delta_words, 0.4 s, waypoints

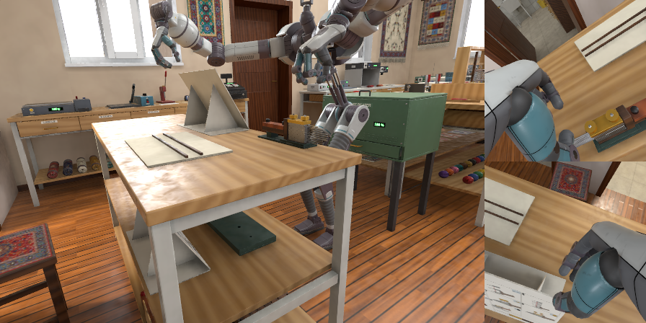R -342 -108 1436, 55 83 2, -75 50 -44, 30, tips 22 33 154, 30 83 155, 6 83 155. L 214 21 854, 1 100 0, 85 -1 52, 23, tips 24 -27 133, 25 -88 135, 9 -54 93. Camera 1034, -1 29 96, 100 4 0

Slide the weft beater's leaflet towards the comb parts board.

done
